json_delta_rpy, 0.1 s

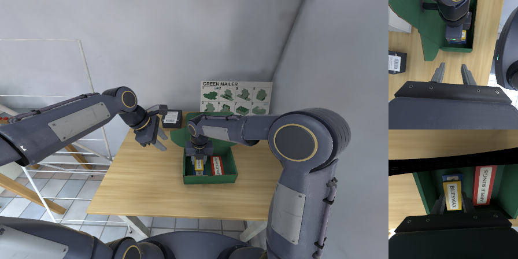R 430 -2 873, 0 0 -100, 7 -100 0, 39. L 410 135 1021, 15 -37 -92, -99 -6 -14, 40. Base. Camera 55 4 1430, 73 3 -69, 4 -100 0

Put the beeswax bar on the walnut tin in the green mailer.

{"right": {"position": {"x": 0.3, "y": -0.2, "z": -8.6}, "grip": 0.27}}
